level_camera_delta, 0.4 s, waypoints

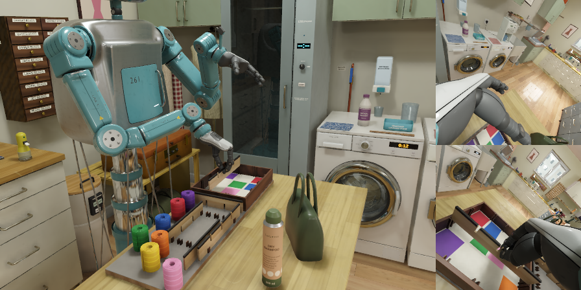R 10 458 1136, 6 100 -2, 90 -6 -44, 0, tips 16 40 124, 22 52 125, 4 53 125. L 107 157 1251, 34 45 -83, -79 -35 -51, 96, tips 15 12 123, 21 -106 124, 4 -106 125. Base. Camera 551, -1 31 95, 100 2 0

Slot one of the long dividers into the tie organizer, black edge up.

R499529500500500500500t505531484i497477488m501489494 L501500500 B500500500
